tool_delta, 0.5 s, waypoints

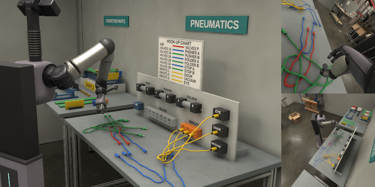R -202 538 1792, 23 97 -6, -25 0 -97, 12, tips 14 22 90, 14 57 92, 5 37 62, -8 34 56. Base. Camera 1488, 0 23 97, 100 -1 0

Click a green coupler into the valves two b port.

R467510545497496515501t500500500i500500500m500500500r500500500 B500500500
